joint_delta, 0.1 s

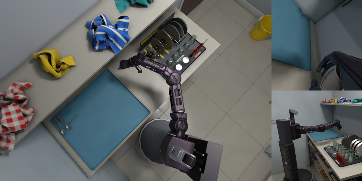R joints 109 73 -101 67 111 -56 -46, 553 -468 137, 22 -13 -97, 85 52 12, 10, tips 14 24 90, 15 55 91, 5 36 63, -8 34 55, -18 32 50. Torso joints 580. Base. Camera 342 -86 1290, 6 -20 -98, -96 -29 0

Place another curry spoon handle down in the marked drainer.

R461380494350553465400501t500500500i500500500m500500499r500500499l500500500 B500500500
